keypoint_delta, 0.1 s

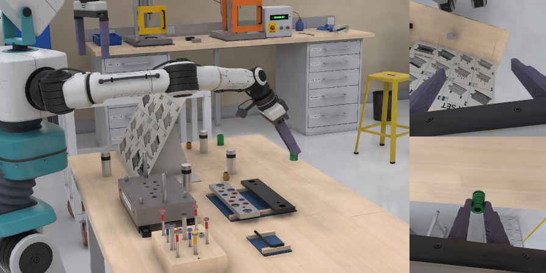R 257 537 1779, 48 87 11, -22 0 98, 24. L -369 257 1984, 0 100 0, -68 0 74, 128. Base. Camera 636, -1 27 96, 100 3 0

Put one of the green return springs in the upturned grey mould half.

R500499498494500524505500478 L500500499500500501500500501 B500500445
